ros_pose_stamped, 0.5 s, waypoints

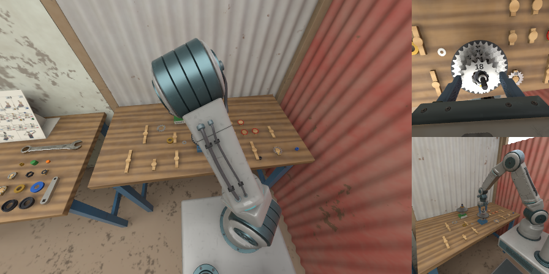R 488 97 147, 2 -10 -99, 1 -99 10, 75. Base. Head -7 52. Camera -2 142 730, 61 -7 -79, -12 -99 0
pose: {position: {x: 0.4884, y: 0.0975, z: 0.1470}, orientation: {x: 0.999, y: 0.005, z: 0.008, w: 0.050}}
gripper: {position: 0.0753}
base: {forward: 0.0000, left: 0.0000, turn_left: 0.000}
head: {pan: -0.119, tilt: 0.914}

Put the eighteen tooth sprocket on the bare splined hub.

pose: {position: {x: 0.4907, y: 0.0920, z: 0.1453}, orientation: {x: 0.999, y: 0.005, z: 0.007, w: 0.050}}
gripper: {position: 0.0626}
base: {forward: 0.0000, left: 0.0000, turn_left: 0.001}
